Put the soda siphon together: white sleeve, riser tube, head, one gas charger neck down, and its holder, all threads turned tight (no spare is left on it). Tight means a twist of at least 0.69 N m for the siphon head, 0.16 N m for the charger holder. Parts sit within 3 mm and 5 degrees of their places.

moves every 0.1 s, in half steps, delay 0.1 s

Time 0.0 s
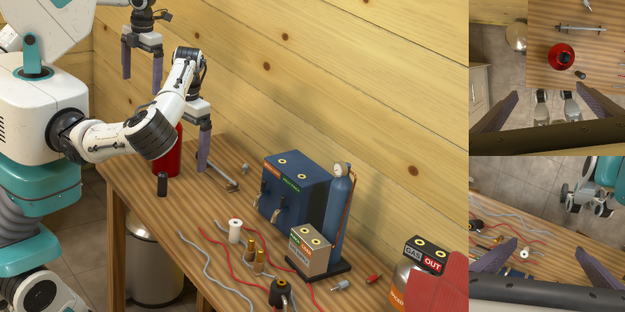C529 R485716622500600500428500569128e471660549 L447710718500600500572500431128e376654740

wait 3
R502502499503502501500
R504502499506506504500
R504502501508506506500
R504504501508508506500e500522487
R507506502510508505500
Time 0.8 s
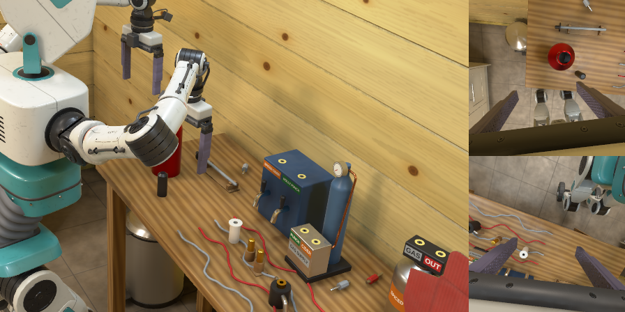C529 R485716622497600504430495571128e472664547 L447710718500600500572500431128e376654740

R508506504511510507500
R508508504514510510500
R507510508514508512500
R504510513514508512500e512544492
R504512518513508513500e518546498
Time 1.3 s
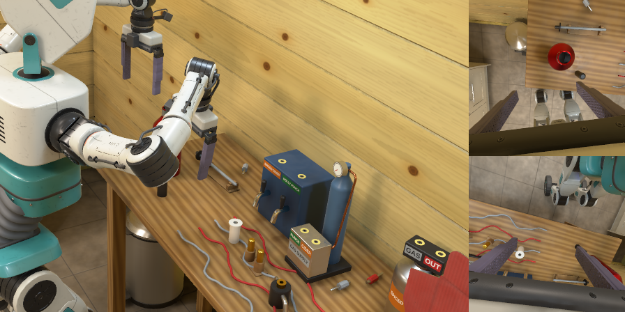C529 R487718623490598516437481576128e473673544 L447710718500600500572500431128e376654740

R503512522513506513500e521550501
R501512527513502515500e523550505
R500512532513502515500e527552512
R497512537511500515500e532548521
R495510542511496513500e536540526
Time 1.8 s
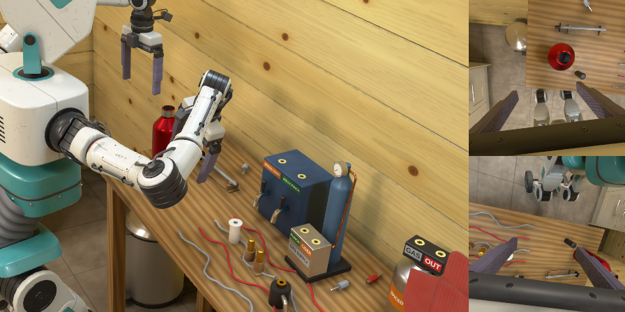C529 R487721631477592530445462575128e481689546 L447710718500600500572500431128e376654740

R492508547508494510500e536536532
R491506549505494509500e538530540
R489504550502492508500e538520544 Le500500500
R489502550500490506500e537510549
R488498552499490503500e537496555 Le500498500
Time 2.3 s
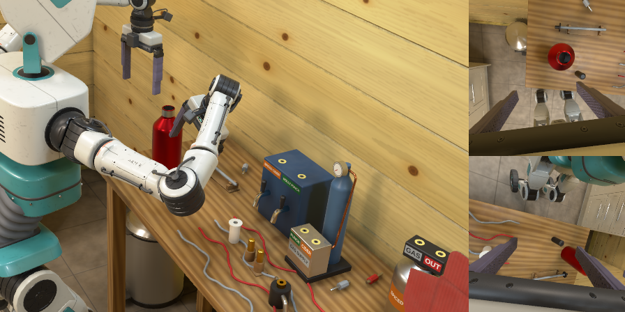C529 R485723642467588533445453570128e489696554 L447710718500600500572500431128e376654740

R488500548496490499500e533486555 Le499500498
R491496543492492496500e528480554
R492494539489492493500e526472553
R494496533488492489500e520464548
R499494530489494487500e513454546
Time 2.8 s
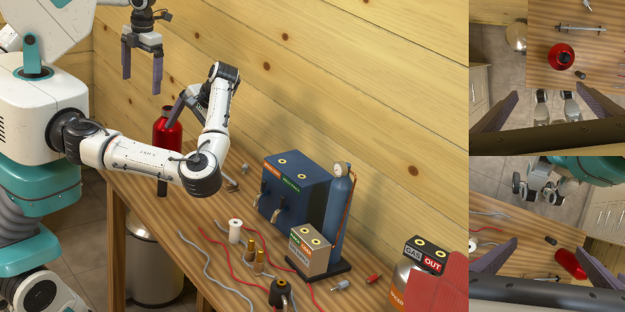C529 R483723655465590525439458567128e498692570 L447710718500600500572500431128e376654740

R504492524489498487500e507450542
R508492518487500485500e504450537
R511492515486500483500e500450534
R514490512488502483500e495448531
R515488508490504482500e492452520
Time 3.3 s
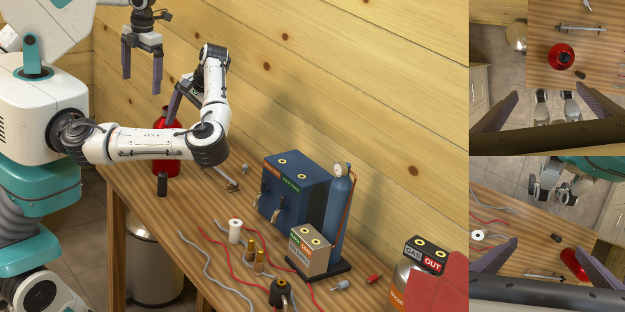C529 R484720661479597511432477570128e500675583 L447710718500600500572500431128e376654740

R518486503491504484500e489454518
R519486500491506484500e489458516
R519486500491506486500e487460513
R516488499494504487500e486464509
R514490498494504489500e487472506
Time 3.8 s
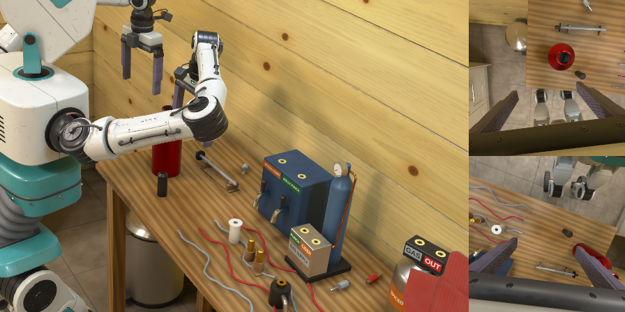C529 R489717662492600503433492574128e497666586 L447710718500600500572500431128e376654740

R512492498495504491500e491480505
R508492499498504492500e493484504
R506496498499502496500e496492499
hold
hold
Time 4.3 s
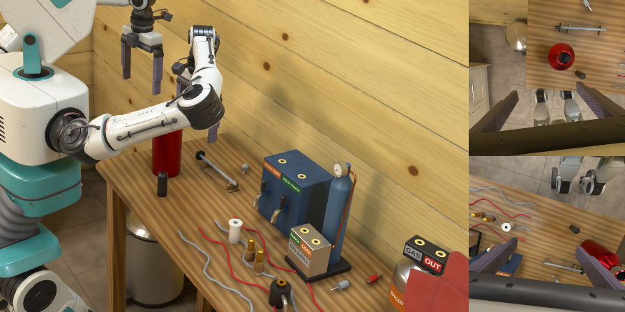C529 R492715661500600500435500576128e495661587 L447710718500600500572500431128e376654740

hold
R498496501 L500496500
R500484500e500484500 L500486500e501486502
R500468500e500466500 L500468500e501468502
R500456500e500456500 L500456500e500458500
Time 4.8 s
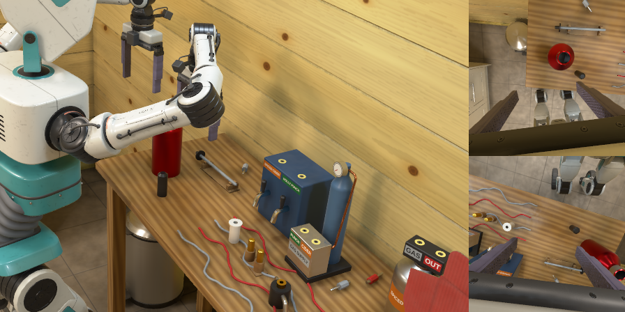C529 R492712661500600500435500576128e495659588 L447707718500600500572500431128e376653740

R500454500e500458500 L500452500e500458500
R500456500e500458500 L500458500e500458500
R500470500e502464499 L500470500e499462503
R500486500 L500486500
R500498500
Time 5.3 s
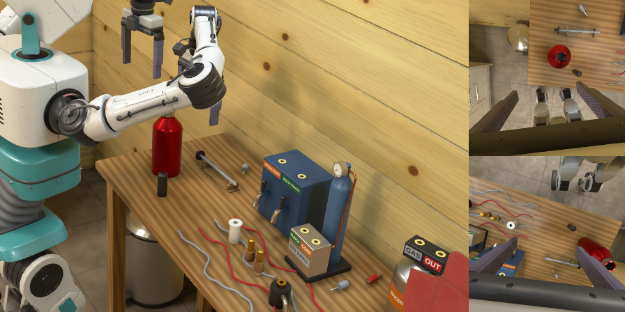C529 R492702661500600500435500576128e495648588 L447696718500600500572500431128e376642740

hold
hold
hold
B500500499
B503500489
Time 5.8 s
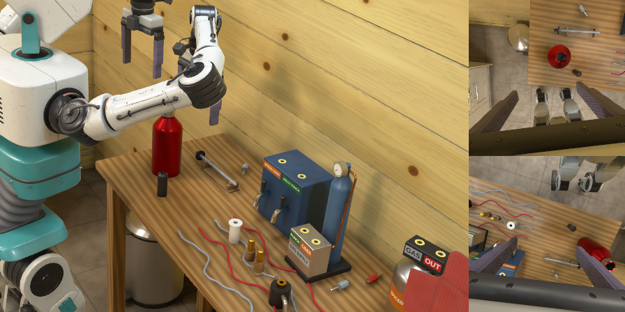C529 R492702661500600500435500576128e495648587 L447697718500600500572500431128e376641740

B509500472
R501502497 B514499455
L504502499 B516499447
R503500497 B516499448
R499498498 B513500459
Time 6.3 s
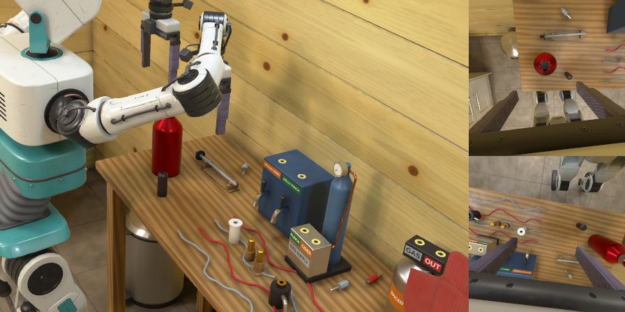C529 R500702647500600500448500585128e491648574 L465697710500600500560500420128e398641743

B507500477
R499500503
R497498503 L496498501
hold
hold
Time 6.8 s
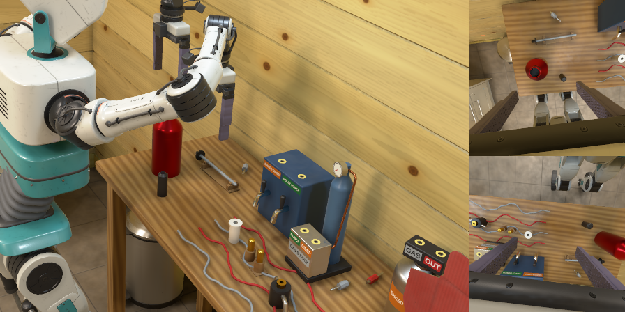C529 R501702644500600500451500587128e490648570 L469697708500600500557500418128e404641743

hold
hold
R500500500
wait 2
R509520495500500500460 L507502521497488503460
R519546487500500500460 L517506545496476506460
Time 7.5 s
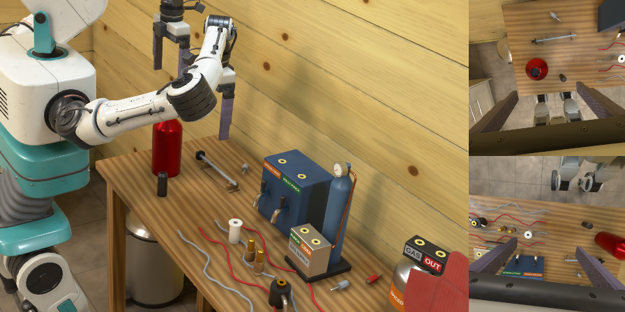C529 R501702644500600500451500587128e490648571 L469697708500600500558500418128e403641743

R534572482500500500460 L526516567492462509460
R541590478 L529530577489452512460
R546602474e508542479 L529548575485446511460
R548604474500500500460e506540479 L528562567484442509460
R546602474499500498470e507542483 L526574559484442508460
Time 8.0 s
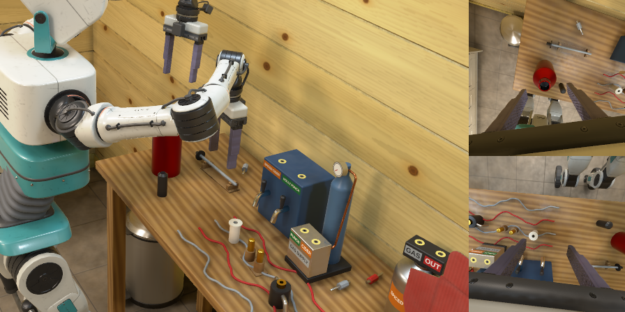C529 R511725638499600500451500587079e492657566 L476705726493599487586500449076e407649746

R544598475e506538487 L525584551484442508481
R539584477e503528491 L523592543482442504500
R532570481 L521598539482444502500
R521550487 L520602536481444500500e482558535
R514534491 L520604529482444497500e474552536
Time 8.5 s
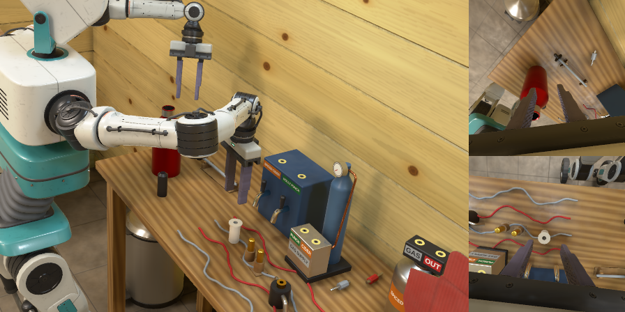C529 R522749632500600499451500587060e494667564 L483732740502594466600501507046e407668755

R509516495 L519606525484446495500
R504504499 L518604523485448494500
L516594522487454494500
L512578517489462493500
L510558511492472494500
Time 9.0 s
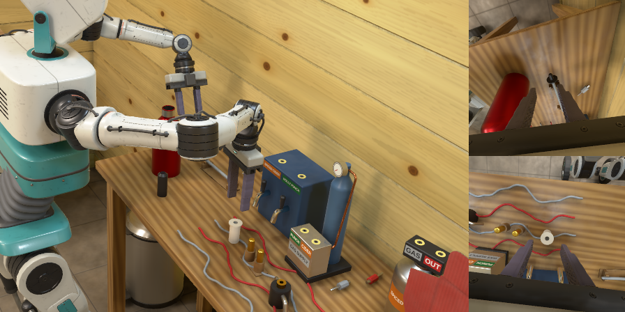C529 R523751631500600500451500587060e494668564 L487757745521589459588500547046e400680762

L507538508494482496500e492516507
L504518505e492504502
L501506502
L500500500500498500500
hold
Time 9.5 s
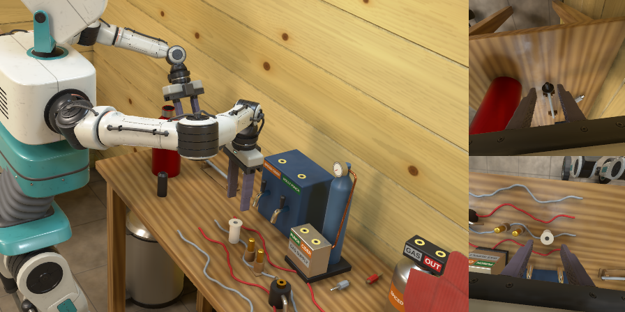C529 R523751631500600500451500587060e494668564 L488764747529586459582500557046e397685764

hold
R500522500e501516496 L500500500
R500544500503500501500e504528499
R500558500e508532504
R500560500e509524510
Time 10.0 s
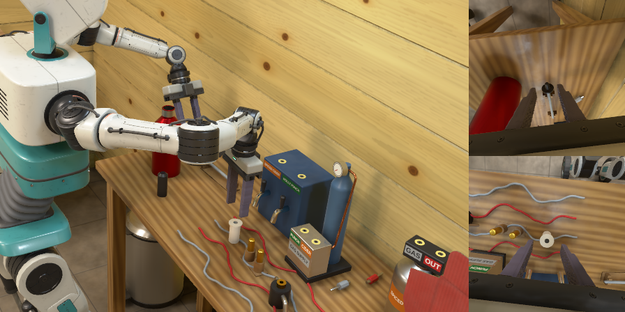C529 R523757631500600500451499587060e495671564 L488764747529587459582500557046e397686764

R497552499
R500538500
R500522500
R500512500
hold
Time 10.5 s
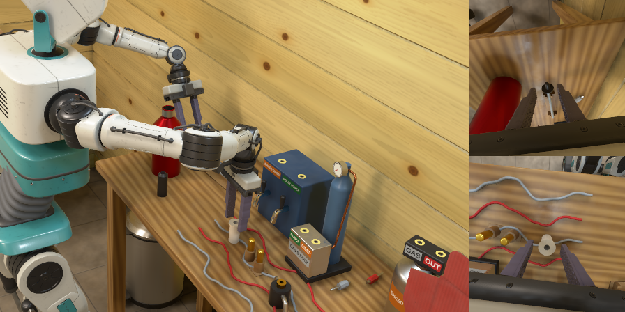C529 R523768631500600501451499587060e497675565 L488764747529587459582500557046e397685764

hold
R500500500500500500474
hold
hold
hold
hold
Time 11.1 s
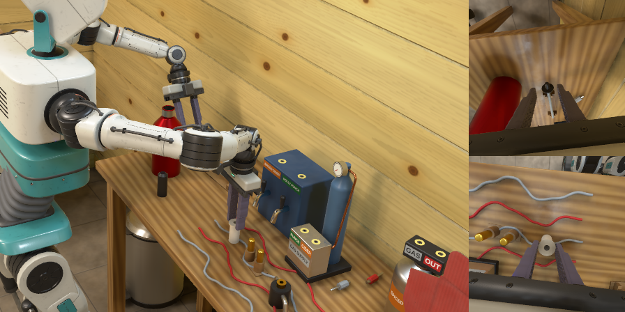C529 R523768631500600501451499587036e497675565 L488764747529587459582500557046e397685764

hold
R500500500500500500497
hold
R500500500500500500497
R500500500500500500497
R500500500500500500497
R500496500500500500497
R500476500500500500497
R497450505500498500497
R487428523500494500497
R472418543498486501497e504462524
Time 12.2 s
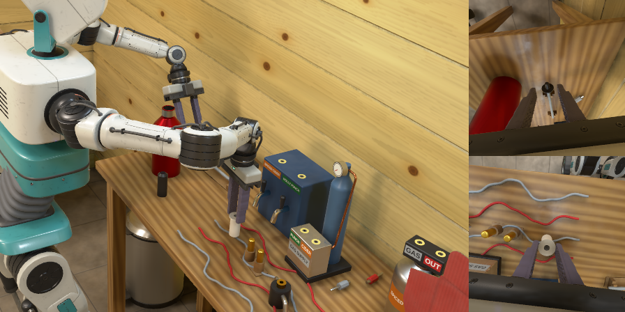C529 R522759633500600501450499586036e496673565 L488764747529587459582500557046e397685764

R462414563498480501497
R455412576500476500497
R449414582500476500497
R447418583500474500497
R448422585500474500500e505456572
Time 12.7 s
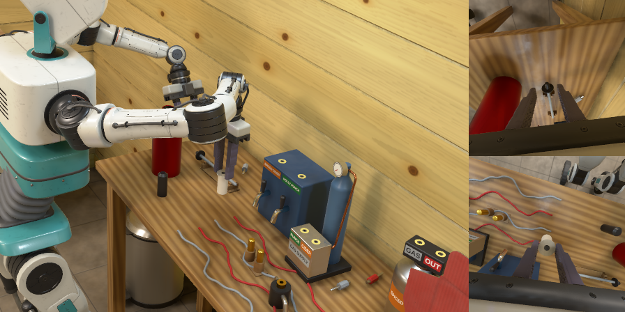C529 R511738651500600500434500575036e498663575 L488764747529587459582500557046e397686764

R446424587501474502497e498452578
R445428590501472502497e494456584
R442434593500472500497e491462587
R441440595500472500497e484466594
R439448598501472502497e479472597
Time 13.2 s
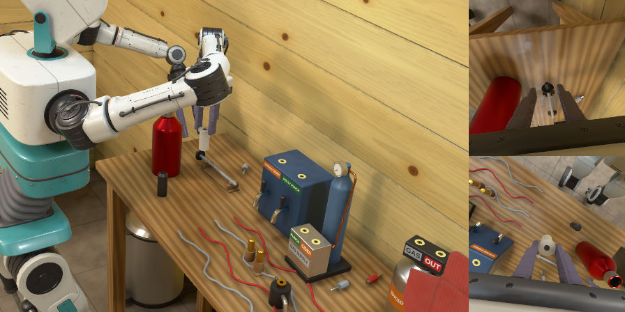C529 R496718675500600499417500556036e497652597 L488764747529587459582500557046e397685764

R438456600503472501497e472478600
R437464603502474499497e466484602
R436472605502474499497e458492604
R437480603502474499500e451498602
R443488590502476499497e452504590
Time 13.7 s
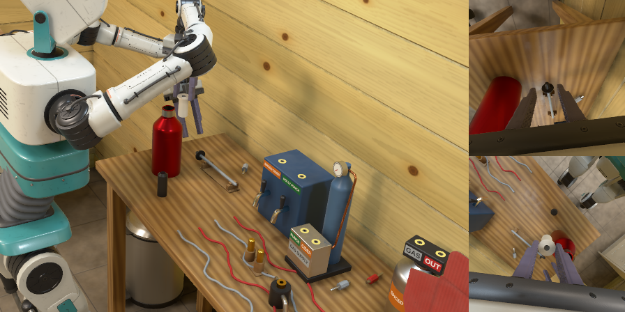C529 R477707705500600499405500531036e486646631 L488764747529587459582500557046e397686764

R453494574502480499497e455506574
R466498555502486499497
R477500539502492499497
R490500520
R497500505500498500500
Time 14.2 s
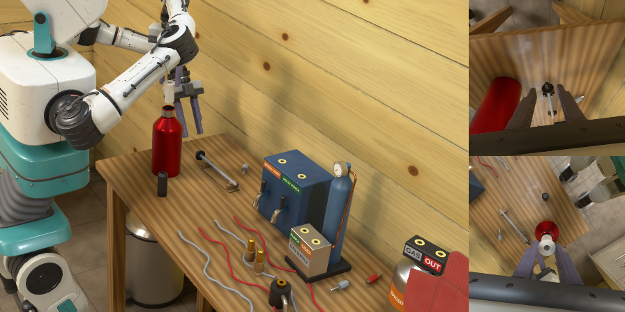C529 R468707719500600500402500519036e477648644 L488764747529587459582500557046e397686764

hold
R502500499501500502497
R500500500500500500497
R500502500500500500497
R500506500500500500497
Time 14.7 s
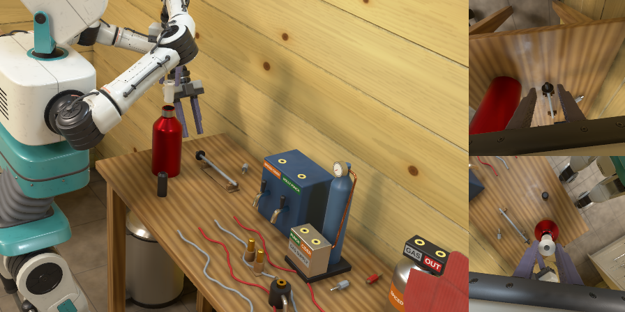C529 R468707719500600500402500519036e477648645 L488764747529587459582500557046e397686764

R502508499500500500497
R500510500500500500497
R500512500500500500497
R500512500500500500497
R500512500500500500497
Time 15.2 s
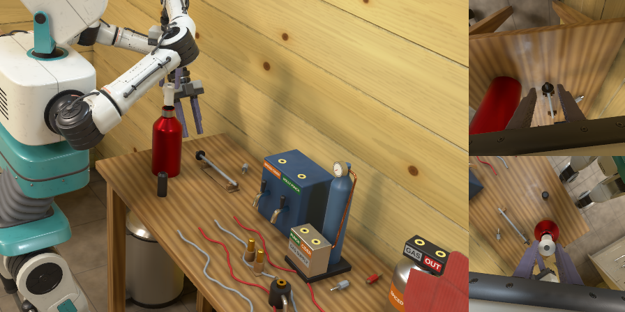C529 R468709719500600500402500519036e478649645 L488764747529587459582500557046e397686764

R500512500500500500497
R500510500500500500497
R500510500500500500497
R500510500500500500497
R500512500500500500497
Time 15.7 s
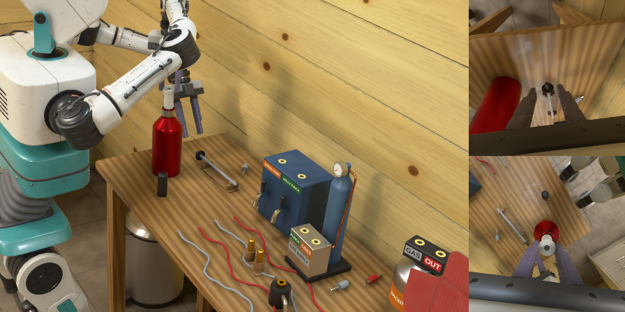C529 R468712719500600500402500519036e478650645 L488764747529587459582500557046e397686764

R500512500500500500497
R500512500500500500497
R500510500500500500497
R500510500502500499497
R500512500502500499497
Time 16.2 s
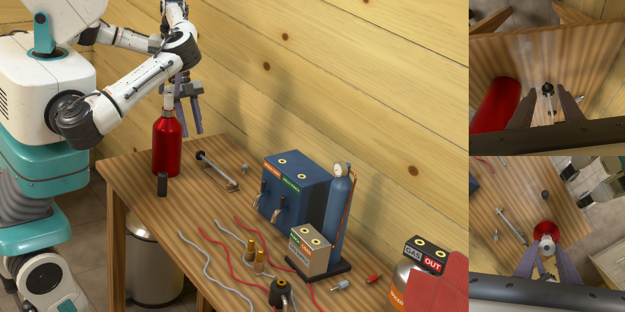C529 R468716719500600500402500519036e480652645 L488764747529587459582500557046e397686764

R501512497500500500497e500498500
R500512500500500500497
R498510501
R500510500
R500510500500500500497
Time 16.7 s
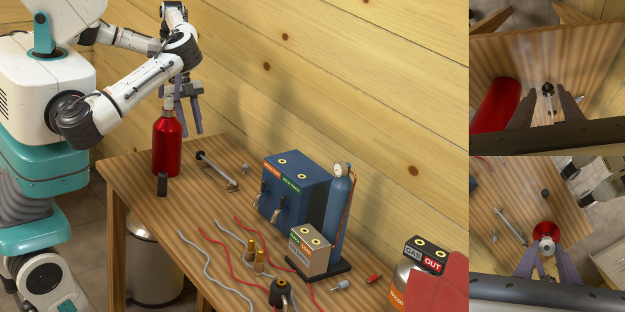C529 R468718719500600500402500519036e480652644 L488764747529587459582500557046e397686764

R500512500498500501497
R500512500500500500497
R500512500500500500497
R500510500500500500497
R500512500500500500497
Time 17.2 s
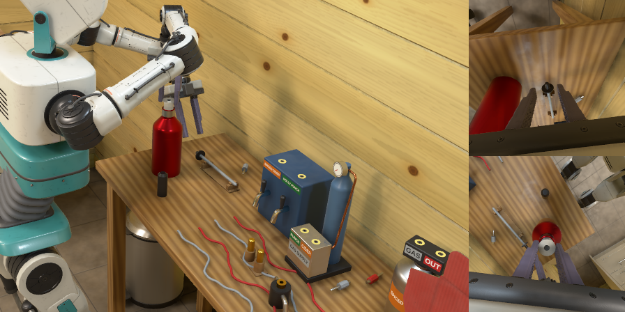C529 R468722719500600500402500519036e481654645 L488764747529587459582500557046e397686764

R500512500500500500497
R500512500500500500497
R500510500500500500497
R500510500500500500497
R500510500500500500497
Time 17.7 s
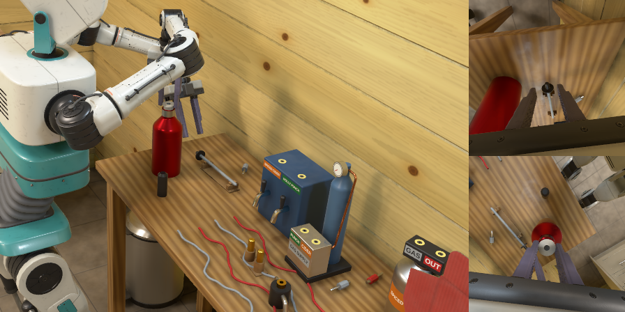C529 R468725719500600500402500519036e481655645 L488764747529587459582500557046e397686764

R500512500500500500497
R500512500500500500497
R500510500500500500497
R500508500500500500497
R500500500500500500497
